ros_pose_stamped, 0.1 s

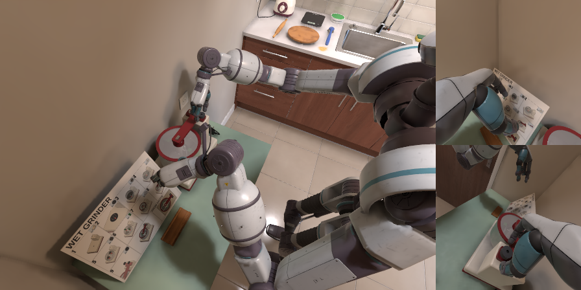R 673 -163 266, -1 -1 -100, 11 99 -1, 32, tips 21 22 153, 21 95 155, 9 54 93. L 637 214 363, 49 -30 -82, -55 -84 -2, 45, tips 21 -13 153, 21 -103 155, 9 -54 93. Base. Camera 384 512 1030, 16 -56 -81, -94 -34 4
right_pose: {position: {x: 0.6735, y: -0.1626, z: 0.2664}, orientation: {x: -0.058, y: -0.998, z: 0.006, w: 0.002}}
right_gripper: {position: 0.0324}
right_thumb: {thumb_x: 0.0212, thumb_y: 0.0219, thumb_z: 0.1529}
right_index: {index_x: 0.0213, index_y: 0.0949, index_z: 0.1548}
right_middle: {middle_x: 0.0086, middle_y: 0.0544, middle_z: 0.0927}
left_pose: {position: {x: 0.6373, y: 0.2142, z: 0.3633}, orientation: {x: 0.913, y: -0.276, z: 0.291, w: 0.076}}
left_gripper: {position: 0.0447}
left_thumb: {thumb_x: 0.0214, thumb_y: -0.0134, thumb_z: 0.1533}
left_index: {index_x: 0.0211, index_y: -0.1026, index_z: 0.1549}
left_middle: {middle_x: 0.0087, middle_y: -0.0544, middle_z: 0.0927}
base: {forward: 0.0000, left: 0.0000, turn_left: 0.000}

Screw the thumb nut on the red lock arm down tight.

right_pose: {position: {x: 0.6721, y: -0.1638, z: 0.2674}, orientation: {x: -0.058, y: -0.998, z: 0.005, w: -0.001}}
right_gripper: {position: 0.0319}
right_thumb: {thumb_x: 0.0221, thumb_y: 0.0226, thumb_z: 0.1529}
right_index: {index_x: 0.0212, index_y: 0.0938, index_z: 0.1548}
right_middle: {middle_x: 0.0085, middle_y: 0.0545, middle_z: 0.0928}
left_pose: {position: {x: 0.6358, y: 0.2129, z: 0.3641}, orientation: {x: 0.913, y: -0.277, z: 0.291, w: 0.076}}
left_gripper: {position: 0.0451}
left_thumb: {thumb_x: 0.0215, thumb_y: -0.0131, thumb_z: 0.1533}
left_index: {index_x: 0.0220, index_y: -0.1021, index_z: 0.1549}
left_middle: {middle_x: 0.0087, middle_y: -0.0544, middle_z: 0.0929}
base: {forward: 0.0001, left: 0.0001, turn_left: 0.000}
